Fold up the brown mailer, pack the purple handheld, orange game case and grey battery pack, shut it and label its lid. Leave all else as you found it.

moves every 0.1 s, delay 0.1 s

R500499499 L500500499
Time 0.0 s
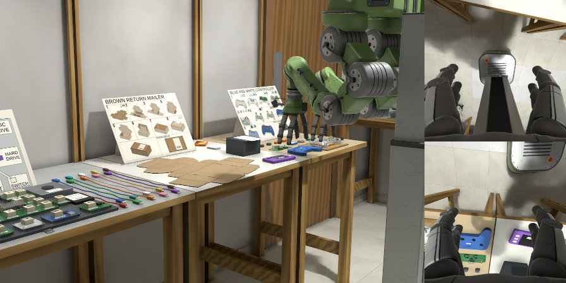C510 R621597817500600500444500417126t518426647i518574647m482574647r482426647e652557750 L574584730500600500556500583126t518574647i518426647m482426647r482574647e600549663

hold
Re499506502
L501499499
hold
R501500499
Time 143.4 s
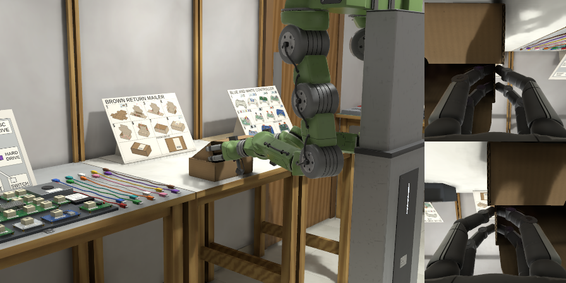C510 R532598762428524565433503425000t518495645i518507645m482507646r482495646e653579707 L499598726430525567431497428000t518506647i518491646m482491647r482507646e576580615

Lt500501499i500498499m500499499r500501499
Lt500506499i500494500m500495499r500505499
Lt500513500i500488501m500489500r500513500
Lt500518500i500484501m500484500r500517501
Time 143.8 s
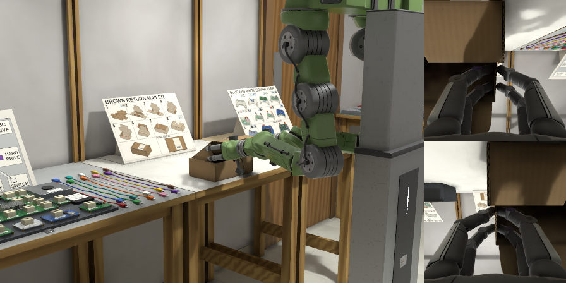C510 R532598762428525565433503425000t518495645i518507645m482507646r482495646e653579707 L499598726430524567431497428009t518511646i518486646m482488646r482511645e576580615

Lt500518501i500482501m500482501r500518502
Lt500516501i500481501m500482501r500518501
Lt500516500i500481500m500482500r500518500
Lt500517500i500481500m500482500r500518500
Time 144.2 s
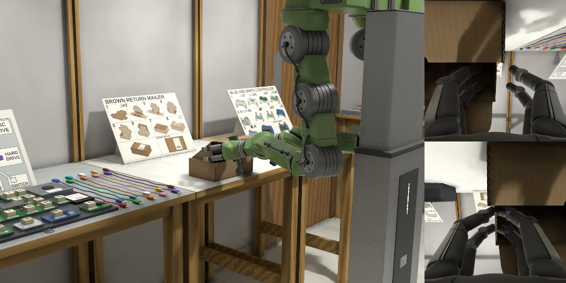C510 R532598762428524565433503425000t518495645i518507645m482507646r482495646e653579707 L499598726430524567431497428053t518534647i518464647m482467647r482533647e576580615

Li500489500
Lt500506500i500496500
hold
L502499498
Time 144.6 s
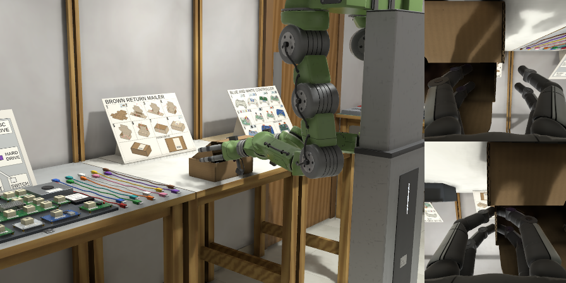C510 R532598762428524565433503425000t518495645i518507645m482507646r482495646e653579707 L499598726430525567431497428081t518548647i518451647m482452647r482547647e576580615

L509497492
L516494484499500500500
L519493476496500500500
L516494472492499499500
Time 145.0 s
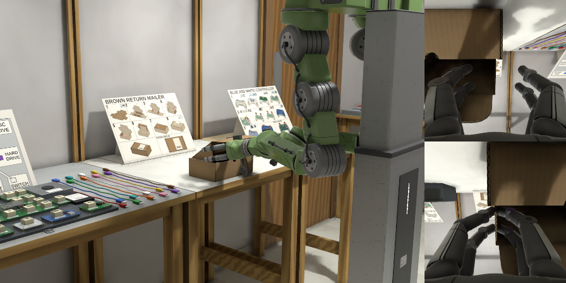C510 R532598762428524565433503425000t518495645i518507645m482507646r482495646e653579707 L503597721430526566431496428081t518548647i518451647m482452647r482548647e577578611

L505499472484498498500
L493503475476498497500
L487503478472497496500
L487500480471498495500
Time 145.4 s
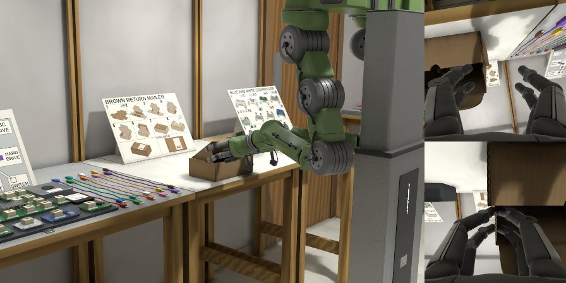C510 R532598762428524565433503425000t518495645i518507645m482507646r482495646e653579707 L504597710429544555432479430081t518548647i518451647m482452647r482548647e580575604

L486493484471505495500
L485485489472512494500
L483475495473517494500
L483470500473520494500
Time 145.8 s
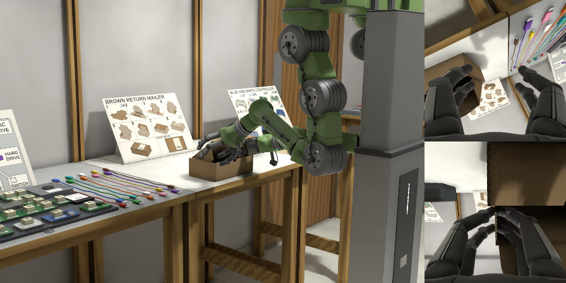C510 R532598762428524565433503425000t518495645i518507645m482507646r482495646e653579707 L498594703438567539424459450081t518548647i518451647m482452647r482548647e579578617

L486469505473522493500
L489470509474522492500
L493473515479524490500
L497477521484526488500
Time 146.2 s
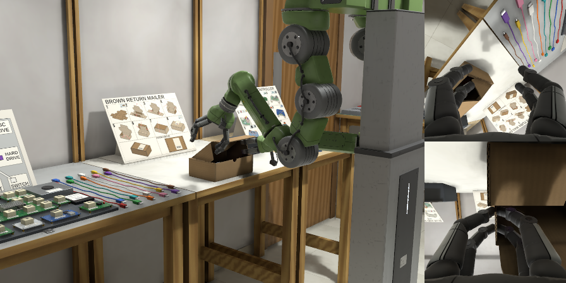C510 R532598762428525565433503425000t518495645i518507645m482507646r482495646e653579707 L493582705456585528410456494081t518548647i518451647m482452647r482548647e563578640

L502480527488527487500
Re500501500 L506484531490527487500e475454526
Re500502500 L508487532491527486500e480448522
Re500502500 L510490531491527486500e480451524
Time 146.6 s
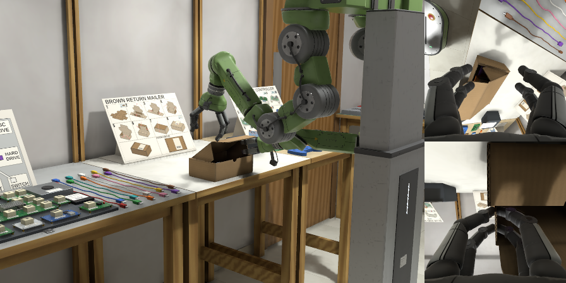C510 R532598762428525565433503425000t519495645i518507645m482507646r482495646e653579707 L495575717484596523410476536081t518548647i518451647m482452647r482548647e549562655

Re500502500 L512494533491522486500e480456528
L514498534490516485500
L517503536488512484500
L519508538486509483500
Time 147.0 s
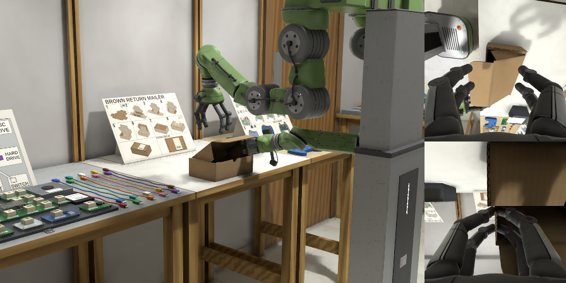C510 R532598762428524565433503426000t519495645i518507645m482507646r482495646e653580707 L502574730511599509422503563081t518548647i518451647m482452647r482548647e541542667

L516512530489506486500
Re500501500 L511513519493504492500e490486524
L506511508497502497500e496496511
hold
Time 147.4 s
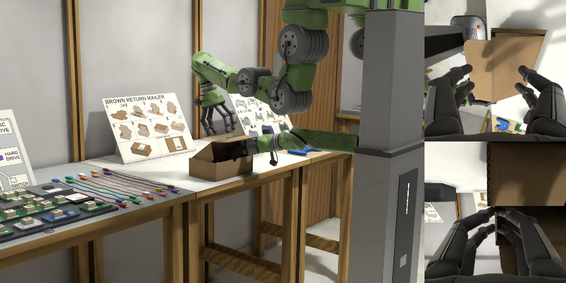C510 R532598762428525565433503425000t518495645i518507645m482507646r482495646e653580707 L508579741528596491431526567081t518548647i518451647m482452647r482548647e534529683

hold
L500500499501500500500
hold
Rt500519489i500471482m500470481r500529482
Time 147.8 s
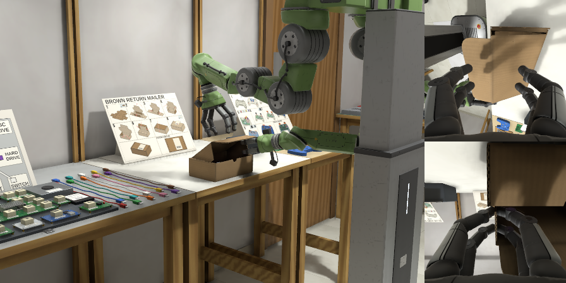C510 R532598762428524565433503425000t518495645i518507645m482507646r482495646e653580707 L508580741528596492431526567081t518548647i518451647m482452647r482548647e534529683

Rt500505498i500492497m500492497r500508497
Rt500499500i500501500m500501500r500499500
Rt500499500i500501500m500501500r500499500
Rt500499499i500501499m500501499r500499499
Rt500498499i500501499m500501499r500499499
Rt500493500i500506500m500506500r500492500
